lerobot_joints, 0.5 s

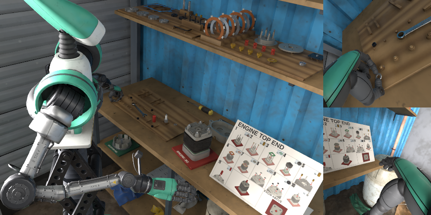R joints -42 36 9 129 -3 -25 67, 383 -293 166, 51 29 -81, 84 -38 39, 96, tips 15 -21 118, 21 115 119, 4 116 120, -12 116 116, -28 111 97. L joints -45 32 42 81 63 -33 -15, 154 663 6, -1 1 -100, -82 -57 0, 4, tips 18 -33 107, 19 -59 108, 7 -44 66, -10 -41 59, -22 -41 54. Torso joints 445. Base. Camera 184 -1098 1038, 13 84 -52, 99 -12 5
{"right_j1.pos": -41.6, "right_j2.pos": 35.7, "right_j3.pos": 8.9, "right_j4.pos": 129.2, "right_j5.pos": -2.6, "right_j6.pos": -25.3, "right_j7.pos": 67.4, "right_grip.pos": 100, "right_thumb_x.pos": 15.5, "right_thumb_y.pos": -20.7, "right_thumb_z.pos": 118.1, "right_index_x.pos": 21.4, "right_index_y.pos": 115.3, "right_index_z.pos": 118.7, "right_middle_x.pos": 3.7, "right_middle_y.pos": 115.7, "right_middle_z.pos": 120.1, "right_ring_x.pos": -12.2, "right_ring_y.pos": 115.6, "right_ring_z.pos": 116.5, "right_little_x.pos": -27.7, "right_little_y.pos": 111.4, "right_little_z.pos": 97.2, "left_j1.pos": -44.9, "left_j2.pos": 32.2, "left_j3.pos": 41.7, "left_j4.pos": 81.5, "left_j5.pos": 62.5, "left_j6.pos": -32.5, "left_j7.pos": -14.6, "left_grip.pos": 4, "left_thumb_x.pos": 17.7, "left_thumb_y.pos": -32.6, "left_thumb_z.pos": 106.7, "left_index_x.pos": 18.7, "left_index_y.pos": -59.4, "left_index_z.pos": 108.2, "left_middle_x.pos": 6.8, "left_middle_y.pos": -43.5, "left_middle_z.pos": 65.8, "left_ring_x.pos": -9.9, "left_ring_y.pos": -40.5, "left_ring_z.pos": 59.1, "left_little_x.pos": -21.7, "left_little_y.pos": -40.6, "left_little_z.pos": 53.7, "t1.pos": 444.9, "forward.pos": 0.0, "left.pos": 0.0, "turn_left.pos": 0.0}

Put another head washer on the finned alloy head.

{"right_j1.pos": -41.5, "right_j2.pos": 35.8, "right_j3.pos": 8.9, "right_j4.pos": 129.1, "right_j5.pos": -2.6, "right_j6.pos": -25.3, "right_j7.pos": 67.4, "right_grip.pos": 100, "right_thumb_x.pos": 15.5, "right_thumb_y.pos": -20.9, "right_thumb_z.pos": 118.0, "right_index_x.pos": 21.4, "right_index_y.pos": 115.4, "right_index_z.pos": 118.7, "right_middle_x.pos": 3.8, "right_middle_y.pos": 115.9, "right_middle_z.pos": 119.6, "right_ring_x.pos": -12.1, "right_ring_y.pos": 115.4, "right_ring_z.pos": 116.9, "right_little_x.pos": -27.9, "right_little_y.pos": 113.3, "right_little_z.pos": 96.4, "left_j1.pos": -47.1, "left_j2.pos": 31.4, "left_j3.pos": 43.5, "left_j4.pos": 86.5, "left_j5.pos": 59.7, "left_j6.pos": -34.8, "left_j7.pos": -10.7, "left_grip.pos": 0, "left_thumb_x.pos": 18.0, "left_thumb_y.pos": -36.2, "left_thumb_z.pos": 104.7, "left_index_x.pos": 19.2, "left_index_y.pos": -55.1, "left_index_z.pos": 106.1, "left_middle_x.pos": 6.8, "left_middle_y.pos": -44.5, "left_middle_z.pos": 64.4, "left_ring_x.pos": -9.9, "left_ring_y.pos": -41.0, "left_ring_z.pos": 58.6, "left_little_x.pos": -21.5, "left_little_y.pos": -40.9, "left_little_z.pos": 52.8, "t1.pos": 445.0, "forward.pos": 0.0, "left.pos": 0.0, "turn_left.pos": 0.0}
